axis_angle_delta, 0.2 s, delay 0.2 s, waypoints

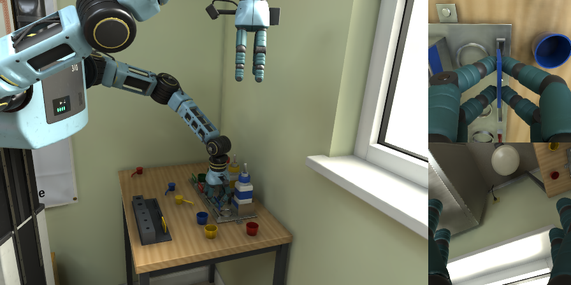R 576 -114 582, 0 0 -100, 0 100 0, 112, tips 19 -66 131, 19 66 131, -19 66 131, -19 -66 131. L 505 276 66, 1 2 -100, -91 -40 -2, 0, tips 18 6 130, 19 -8 131, -19 -8 131, -19 6 130. Base. Camera 553 -787 642, -6 95 -31, 100 7 4

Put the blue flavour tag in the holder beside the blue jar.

right position: 0.2 0.1 -0.1
left position: 0.0 0.0 -1.5; rotation: 0.72 -0.29 -0.63 0.3; gripper: 0.0; thumb: 0.0 -1.0 -0.5; index: 0.0 2.0 -1.0; middle: 0.0 1.9 -1.0; ring: 0.0 -1.7 -0.8
base: 0.0 0.0 0.0
